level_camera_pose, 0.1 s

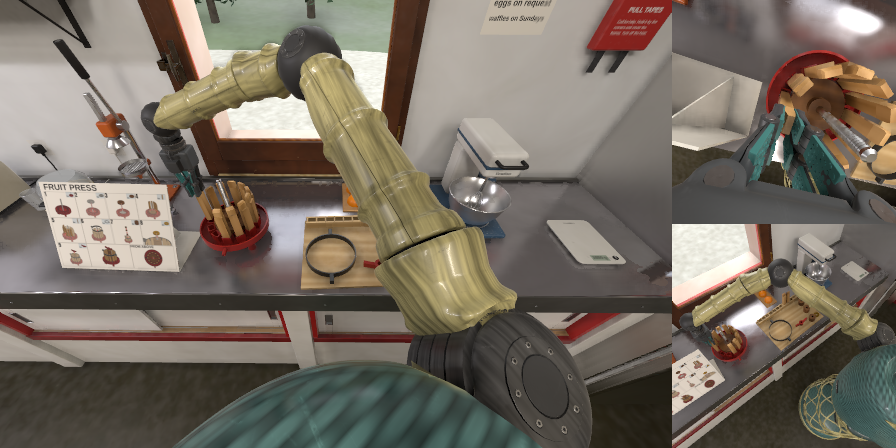R -466 519 686, 1 100 1, 100 -1 -1, 11. Base. Head -40 45. Camera 753, 0 71 71, 100 0 0
R383630421501600501600499499011 B500500500 E500500

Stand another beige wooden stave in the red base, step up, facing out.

R384633422501600501600499499000
